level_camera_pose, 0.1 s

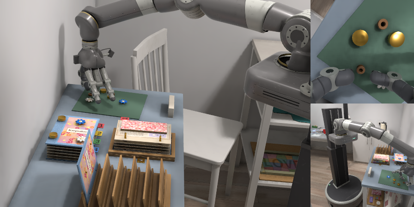R -187 842 1748, 4 100 -6, 54 -7 -84, 24, tips 0 -25 158, 30 122 159, 0 22 160, -30 125 157. Base. Camera 866, 3 45 89, 100 -7 0
R453711687504600494554493416024t500500500i500500500m500500500r500500500 B500500500

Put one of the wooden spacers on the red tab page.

R453714687504600494554493416024i500503497
